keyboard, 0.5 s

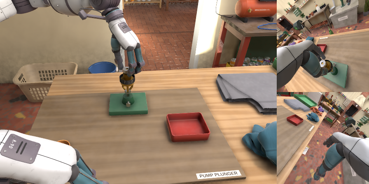R -135 364 196, 0 100 0, 100 0 3, 119, tips 21 -14 152, 30 130 154, 6 130 155. L -44 393 698, 0 100 1, -73 -1 69, 37, tips 22 -29 153, 33 -86 154, 9 -87 154. Camera 581, 0 58 81, 100 0 0

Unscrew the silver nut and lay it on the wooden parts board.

L> r1 e48
